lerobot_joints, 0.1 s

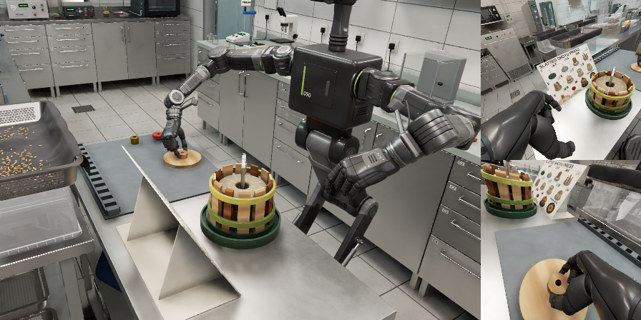R joints 64 73 -89 88 126 -40 -35, 430 -346 41, -19 33 -93, 86 51 0, 24, tips 15 19 124, 15 74 126, 6 43 74, -10 40 66, -22 40 59. L joints 87 71 -70 63 120 -83 -23, 480 461 293, -18 -39 -91, -91 42 0, 43, tips 15 -7 124, 15 -87 125, 6 -44 74, -10 -40 66, -22 -39 60. Torso joints 369. Base. Camera 1166 912 741, -57 -69 -45, -78 62 5
{"right_j1.pos": 64.1, "right_j2.pos": 73.3, "right_j3.pos": -88.7, "right_j4.pos": 87.9, "right_j5.pos": 126.4, "right_j6.pos": -40.3, "right_j7.pos": -34.5, "right_grip.pos": 25, "right_thumb_x.pos": 15.3, "right_thumb_y.pos": 19.1, "right_thumb_z.pos": 124.4, "right_index_x.pos": 15.1, "right_index_y.pos": 73.7, "right_index_z.pos": 125.7, "right_middle_x.pos": 6.2, "right_middle_y.pos": 43.3, "right_middle_z.pos": 74.2, "right_ring_x.pos": -10.0, "right_ring_y.pos": 40.3, "right_ring_z.pos": 66.2, "right_little_x.pos": -21.7, "right_little_y.pos": 39.6, "right_little_z.pos": 59.2, "left_j1.pos": 87.0, "left_j2.pos": 70.6, "left_j3.pos": -70.0, "left_j4.pos": 62.8, "left_j5.pos": 119.6, "left_j6.pos": -83.1, "left_j7.pos": -22.7, "left_grip.pos": 45, "left_thumb_x.pos": 14.8, "left_thumb_y.pos": -6.9, "left_thumb_z.pos": 124.0, "left_index_x.pos": 15.2, "left_index_y.pos": -86.6, "left_index_z.pos": 125.4, "left_middle_x.pos": 6.3, "left_middle_y.pos": -43.6, "left_middle_z.pos": 74.0, "left_ring_x.pos": -9.8, "left_ring_y.pos": -39.6, "left_ring_z.pos": 65.9, "left_little_x.pos": -21.5, "left_little_y.pos": -39.4, "left_little_z.pos": 59.8, "t1.pos": 369.1, "forward.pos": 0.0, "left.pos": 0.0, "turn_left.pos": 0.0}

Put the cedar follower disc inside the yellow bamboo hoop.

{"right_j1.pos": 64.2, "right_j2.pos": 73.4, "right_j3.pos": -88.6, "right_j4.pos": 87.9, "right_j5.pos": 126.4, "right_j6.pos": -40.4, "right_j7.pos": -34.4, "right_grip.pos": 8, "right_thumb_x.pos": 16.3, "right_thumb_y.pos": 41.1, "right_thumb_z.pos": 119.4, "right_index_x.pos": 17.1, "right_index_y.pos": 51.7, "right_index_z.pos": 119.7, "right_middle_x.pos": 6.2, "right_middle_y.pos": 43.3, "right_middle_z.pos": 71.7, "right_ring_x.pos": -10.0, "right_ring_y.pos": 40.3, "right_ring_z.pos": 63.4, "right_little_x.pos": -20.7, "right_little_y.pos": 39.5, "right_little_z.pos": 57.2, "left_j1.pos": 87.0, "left_j2.pos": 70.6, "left_j3.pos": -70.0, "left_j4.pos": 62.8, "left_j5.pos": 119.6, "left_j6.pos": -83.1, "left_j7.pos": -22.7, "left_grip.pos": 45, "left_thumb_x.pos": 14.8, "left_thumb_y.pos": -7.0, "left_thumb_z.pos": 124.0, "left_index_x.pos": 15.3, "left_index_y.pos": -86.6, "left_index_z.pos": 125.4, "left_middle_x.pos": 6.3, "left_middle_y.pos": -43.8, "left_middle_z.pos": 73.6, "left_ring_x.pos": -9.8, "left_ring_y.pos": -39.9, "left_ring_z.pos": 65.3, "left_little_x.pos": -21.4, "left_little_y.pos": -39.4, "left_little_z.pos": 59.8, "t1.pos": 369.1, "forward.pos": 0.0, "left.pos": 0.0, "turn_left.pos": 0.0}
